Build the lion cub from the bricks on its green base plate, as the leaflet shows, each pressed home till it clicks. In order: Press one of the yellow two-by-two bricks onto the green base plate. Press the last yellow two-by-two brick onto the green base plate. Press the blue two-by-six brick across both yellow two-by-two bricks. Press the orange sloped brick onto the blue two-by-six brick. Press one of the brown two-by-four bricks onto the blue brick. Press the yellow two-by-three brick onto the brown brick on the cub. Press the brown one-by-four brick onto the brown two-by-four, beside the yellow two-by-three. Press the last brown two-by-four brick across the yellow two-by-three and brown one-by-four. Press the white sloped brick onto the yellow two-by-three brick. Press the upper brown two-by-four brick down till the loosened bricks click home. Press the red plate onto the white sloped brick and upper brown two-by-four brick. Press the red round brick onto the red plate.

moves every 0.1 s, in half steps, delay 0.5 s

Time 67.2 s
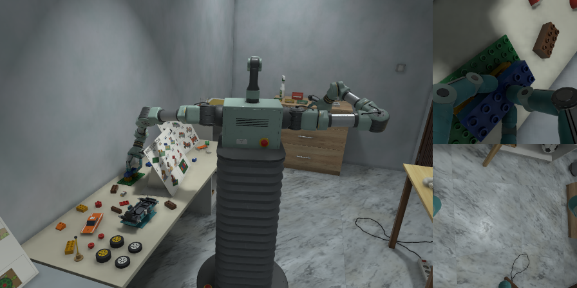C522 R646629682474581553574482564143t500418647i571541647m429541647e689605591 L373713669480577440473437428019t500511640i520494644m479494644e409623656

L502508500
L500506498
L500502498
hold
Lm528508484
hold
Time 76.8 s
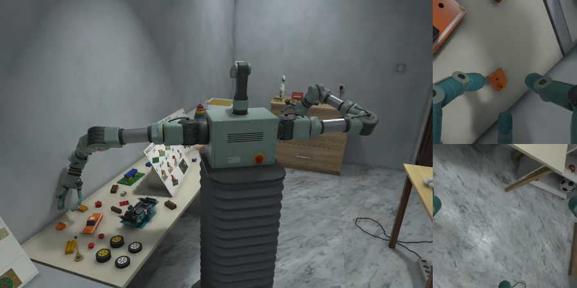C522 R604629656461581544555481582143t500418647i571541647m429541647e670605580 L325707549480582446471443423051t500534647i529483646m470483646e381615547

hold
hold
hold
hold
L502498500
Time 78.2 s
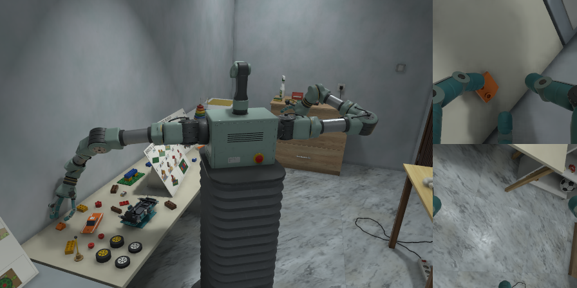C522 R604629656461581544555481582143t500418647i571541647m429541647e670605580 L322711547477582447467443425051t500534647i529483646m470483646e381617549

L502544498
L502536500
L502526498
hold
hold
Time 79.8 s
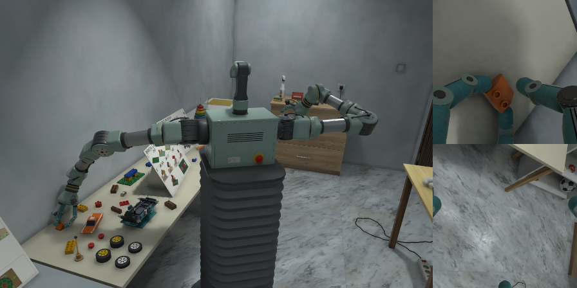C522 R604629656461581544555482582143t500418647i571541647m429541647e670605580 L323720547477582447467443425030t500521645i522489646m478490646e382624555

Lt500492496i468510480m532510480
Lt500493497i469509481m531509482
Lt500494497m530509482
Li471508483m529508483
Lt500495498i472507485m528507485
Lt500496498i473506485m527506485
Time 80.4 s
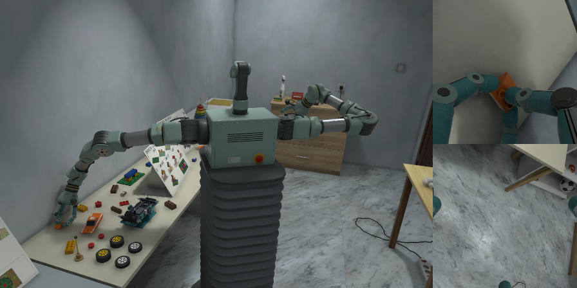C522 R604629656461581544555482582143t500418647i571541647m429541647e670605580 L323720547477582447467443425017t500508639i520496644m479496644e382624555

Lt500497498
L502482500t500497499i473506486m526505487
L502452500i474505486
L510424517t500497499
L525410543502498500500
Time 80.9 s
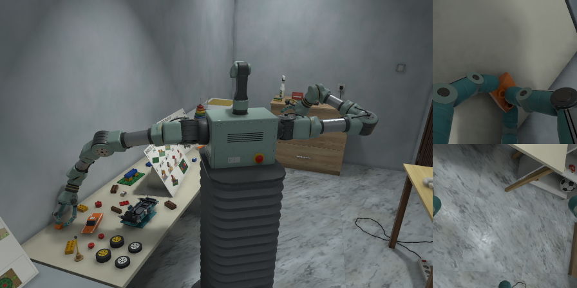C522 R604629656461581544555482582143t500418647i571541647m429541647e670605580 L323720547477582447467443425018t500509640i521495644m479495644e382624555

L539416575502496498500t500498499i475504487m526504487
L549430597502494498500
L555446613502494498500t500499500i475504488m525503488
L558460620
L560472622502496498500
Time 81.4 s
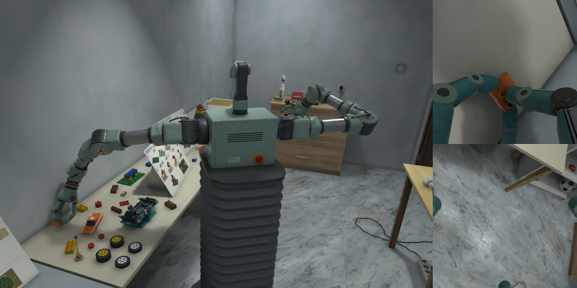C522 R604629656461581544555481582143t500418647i571541647m429541647e670605580 L324711550477582448467443425018t500509640i520495644m479495644e381617549

L560480622502494498500i475503487
L560486620502494498500i476502489m524503489
L562492622502494498500t500500499m523502489
L560498620t500501500
L560506620502494498500i477502489
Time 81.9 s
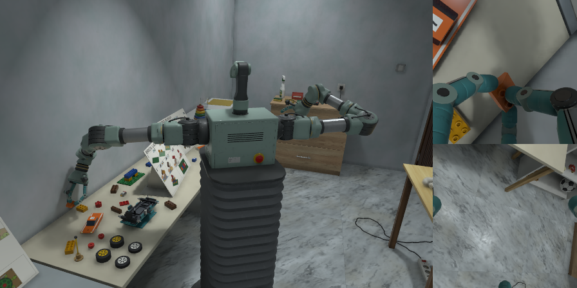C522 R604629657461581544555482582143t500418647i571541647m429541647e670605580 L335700572479583448469444423018t500509640i521495645m479495644e381614553

L554512605t500499500i474504487m526503487
L544518586502496498500t500498499i473505486m527504486
L531516558
L516510532
Lt500499500
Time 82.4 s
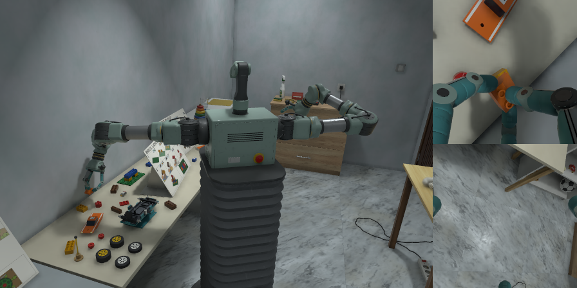C522 R604629656461581544555482582143t500418647i571541647m429541647e670605580 L347699598482584449471446421019t500510640i521495645m479494644e383616571

Li473504486
hold
hold
hold
hold
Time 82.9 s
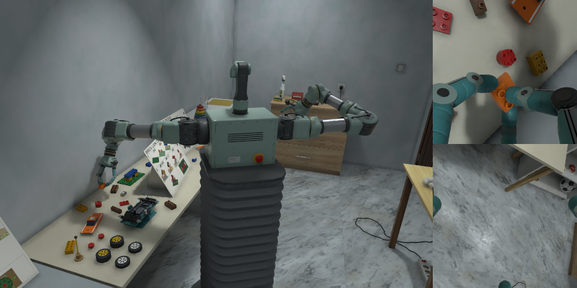C522 R604629657461581544555482582143t500418647i571541647m429541647e670605580 L353702610484585449472447420018t500509640i521495645m479494644e386619582

hold
L500496496t500500501m527503486
hold
Li473503487m527503487
Lt500501500i475502488m525502488
Lt500502501i476502489m524502489
Lt500503501i477501489m523501489
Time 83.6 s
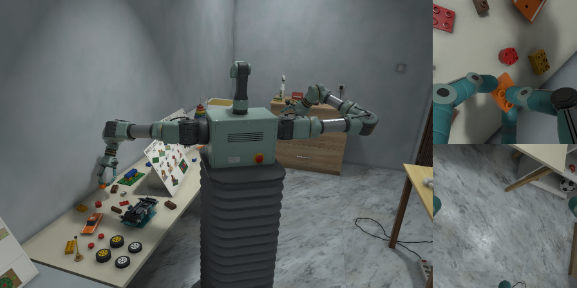C522 R604629657461581544555482582143t500418647i571541647m429541647e670605580 L353703610484585449472447420018t500509640i521495645m479494644e386619582

Lt500502501i476501489m524501489 B501500500
Li474503488m525503488 B506497500
Lt500495497i476508487m523508488 B516491500
Lt500494496i475508486m524508487 B529483500
B540477500
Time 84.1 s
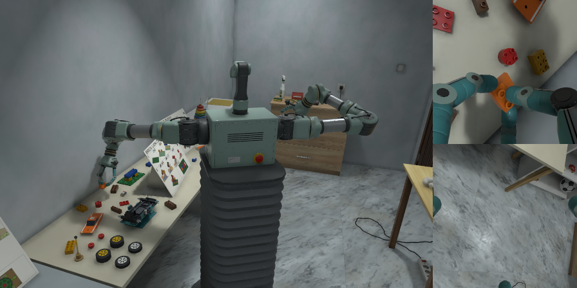C522 R604629656461581544555482582143t500418647i571541647m429541647e670605580 L353702610484585449472447420019t500510641i521494645m479494644e386619582

Lt500496498i475507487 B548473500
Lm526507486 B552470499
Lt500496498i474507486m527507486 B554469499
B552470500
Lm526506486 B548473500
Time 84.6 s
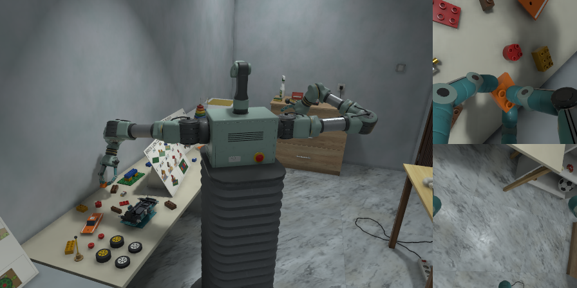C522 R606628663461581545555481581143t500418647i571541647m429541647e674605591 L356703617484585450472447420019t500509640i521495644m479495644e390619594

Li474506486 B540477500
B531482500
B519489500
Lm526505486
hold
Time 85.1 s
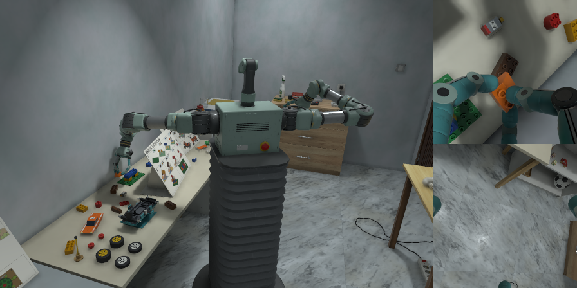C522 R618629697461581544555482582143t500418647i571541647m429541647e684605619 L367702651484584449472446420018t500509640i521495644m479495644e400619622

Li474505486
hold
Lt500497499
Li473505486
Lm527505486
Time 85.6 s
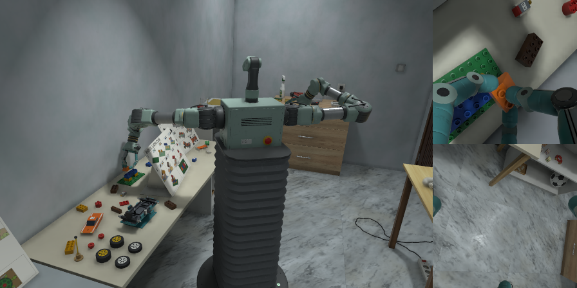C522 R622629707461581544555482582143t500418647i571541647m429541647e687605628 L371702661483584449472446420018t500509640i521495644m479495644e403619631

hold
Li474505487m526504487
Lt500498499i474504487
hold
Lm526504487
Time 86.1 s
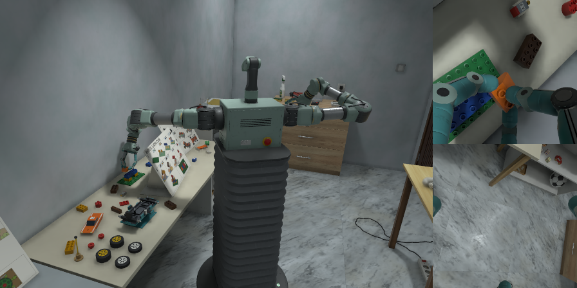C522 R621629707461581544555482582143t500418647i571541647m429541647e687605629 L370703660484584449472447420018t500509640i521495644m479495644e403619632

Lm526503487
L502504500
L500526500498500502500
L500544500496502503500
L500542502m526504487
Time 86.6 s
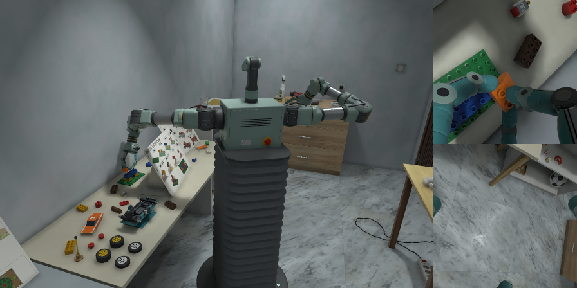C522 R621629706461581545555481581143t500418647i571541647m429541647e687605629 L370702659484585449472447420018t500509640i521495644m479495644e403619632

L502528502t500499500
L502514500i473503487
L502506498
Li474503488m525503488
hold
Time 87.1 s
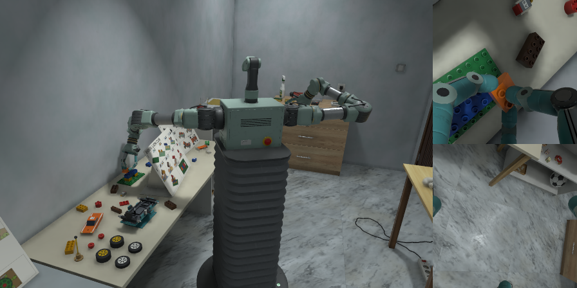C522 R621629706461581544555482582143t500418647i571541647m429541647e687605629 L370707660483584448472445421018t500509640i521495644m480494644e405623635

Lt500500501i475502488
Lm525502488
Lt500501500
Lt500502500i477501489m523501489
Lt500502501i477501490m523501490
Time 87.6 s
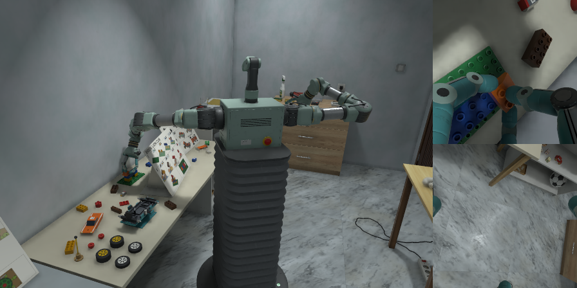C522 R621629706461581544555482582143t500418647i571541647m429541647e687605629 L370710660482583448472445421019t500509640i521495645m479495644e405624636

L500496498t500500501i474503488m525503488
L500494496498498500500t500497499i471505485m529505485
hold
L498496496t500499499i473503486m527503486
L500498496t500500501i474503487m526503487
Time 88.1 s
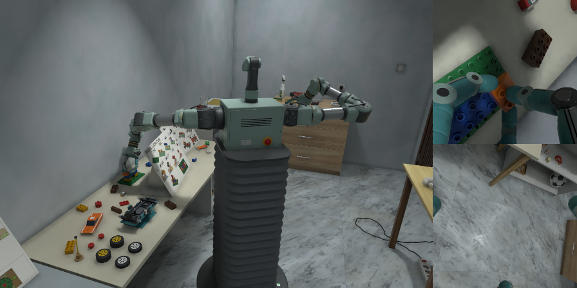C522 R621629706461581544555482582143t500418647i571541647m429541647e687605629 L370710660482583448472445422019t500510640i521495644m479495644e405624636

L500500496i473503487
L502502498i472504486m527504486
L500502498t500501500i474502488m525502488
Lt500502500i476501489m524501489
L500500498500500498500t500503501m523501490
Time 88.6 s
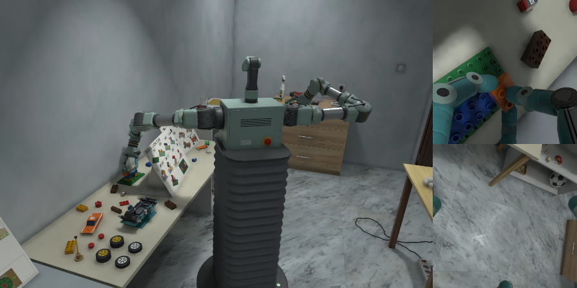C522 R621629706461581544555482582143t500418647i571541647m429541647e687605629 L370710660482583447473444422019t500509640i521495644m480494644e406624636

Lt500501501i474502488m525502488
Lt500498499i472504485m528504485
Li471504485
L502502498
L502510500
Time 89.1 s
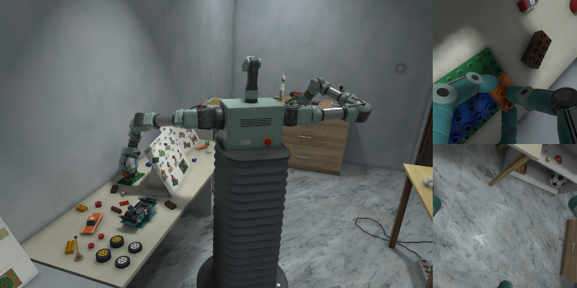C522 R621629706461581544555482582143t500418647i571541647m429541647e687605629 L370710660483583447473444422020t500511641i521495645m480494644e406625637

L502518500
L502518502
L502516502t500497499i470504484m529504485
L502514500500500500500t500494498i468505482m531504483
L502514500t500492497i466506480m533505481
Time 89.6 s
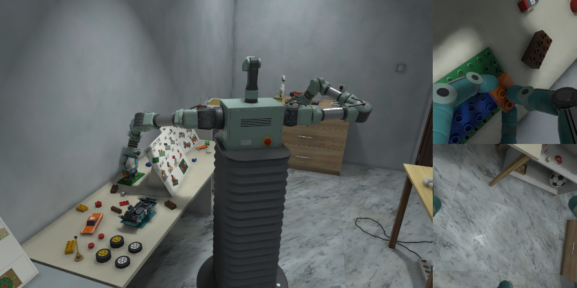C522 R621629706461581544555482582143t500418647i571541647m429541647e687605629 L370710660483583447472444422019t500511640i521495644m480495644e406625637

Lt500488493i470509482m529509483
hold
hold
R496496498 Li469508481m530508482
hold
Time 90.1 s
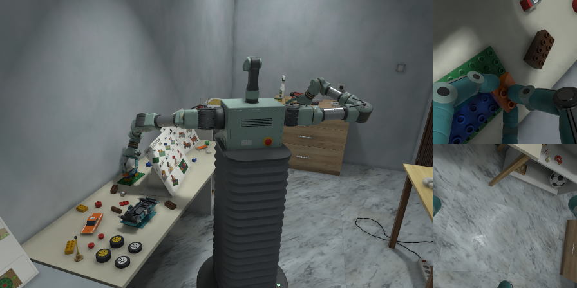C522 R622629706461581544555482582143t500418647i571541647m429541647e687605629 L370711660483583447474444422019t500512641i521497644m480497643e407626638

Lt500487493i468508480m531508481
Lt500486493
L498500500500500500500t500488493i472511482m527511483
L498498498t500494497i486504494m514504494
L500496498500500498500t500501500i500500501m500500501
L500494496t500502500i501499500m499499500
Lt500503500i502499499m498498499
Lt500503500i502498499m498498499
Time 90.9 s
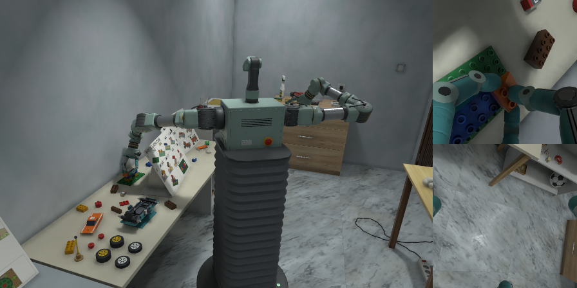C522 R622629706461581544555482582143t500418647i571541647m429541647e687605629 L370711661482582446474443422019t500512640i521499643m480498643e407626639

Lt500511503i505493501m494493501
Lt500513504i505490502m494490502
Lt500513505i504490503m496490503
Lt500508503i502493502m498493502
Lt500506502i502495501m499496501
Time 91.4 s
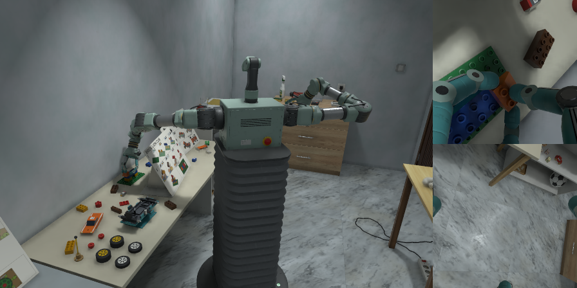C522 R621629706461581544555482582143t500418647i571541647m429541647e687605629 L370711661483583446473444422026t500515640i524497644m477496643e407626638

L500492498t500504501m498497501
L500486496t500503501i501498500
L500468496502504500500
L501448494504506498500t500502500i501499500m499499500
L498446486508516497500t500505500i504497500m496497500
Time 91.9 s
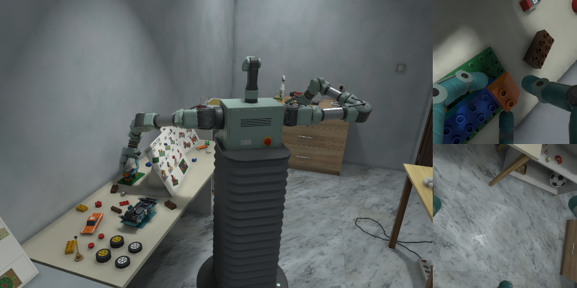C522 R621629706461581544555482582143t500418647i571541647m429541647e687605629 L370711661483583446473444422048t500532646i529485647m472485646e406626638

L493460473515526494500t500505500
L490480463517538492500
L489492458519542490500i502499500
L489498458520544488500
L489502458520544488500
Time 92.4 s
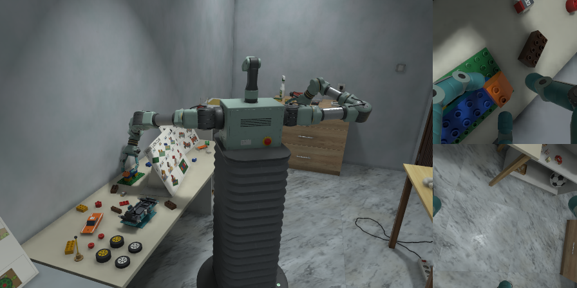C522 R621629706461581544555482582143t500418647i571541647m429541647e687605629 L370705660482584449470446422054t500535647i530483647m469483647e404620633

L489504458520544486500
L489506458518544486500
L487506456516544484500
L487508456516544484500
L485508458514542482500
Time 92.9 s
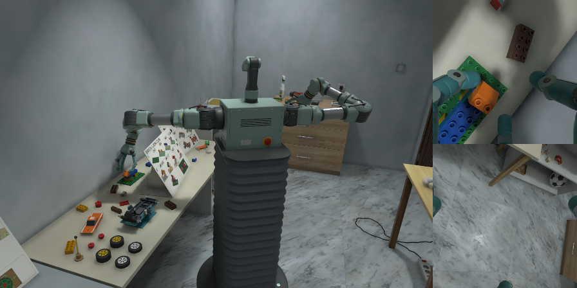C522 R621629706461581544555482582143t500418647i571541647m429541647e687605629 L367703652475592468442460429062t500539647i534481647m466481647e399616613

L487510458514542482500
L487512460512544481500
L487514460510544481500
L486516462509544479500
L486518464509544479500
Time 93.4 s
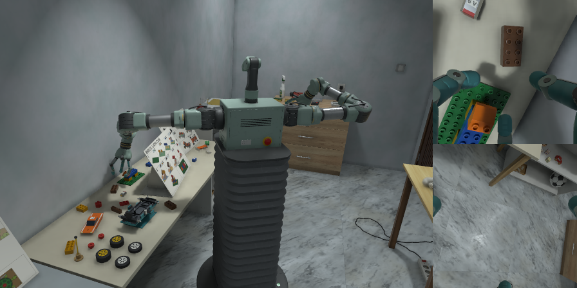C522 R621629706461581544555482582143t500418647i571541647m429541647e687605629 L364705644480597486419475447062t500539647i534481647m466481647e398613596

L488520466507544479500
L489524471507544479500
L494520479504534482500
hold
hold
